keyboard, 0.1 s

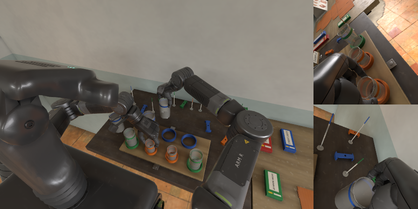R 10 545 611, 0 100 0, -60 0 80, 36, tips 15 11 124, 15 81 125, 6 44 74, -10 40 66, -21 39 60. L -63 587 387, 0 100 0, -92 0 39, 25, tips 16 -19 124, 15 -74 125, 7 -45 62, -10 -43 56, -22 -42 51. Base. Camera 652, -4 68 74, 100 6 0

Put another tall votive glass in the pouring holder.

R> x5 thumb 0 1 0 index 0 -2 0 L> r1 z6 thumb 0 3 0 index 0 -4 0 middle 0 0 2 ring 0 1 1
